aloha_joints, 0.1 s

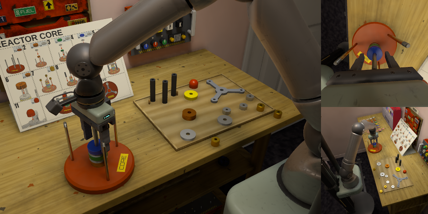R joints -32 33 26 96 -17 55 -42, 378 419 955, 0 0 -100, 96 27 0, 62. Torso joints 500. Base. Camera -211 582 1479, 70 -42 -58, -51 -86 1
[-0.556, 0.570, 0.459, 1.670, -0.294, 0.967, -0.728, 0.56, 0.500, 0.000, 0.000, 0.000]

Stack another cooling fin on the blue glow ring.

[-0.563, 0.511, 0.452, 1.638, -0.272, 1.066, -0.678, 0.60, 0.500, 0.000, 0.000, 0.000]
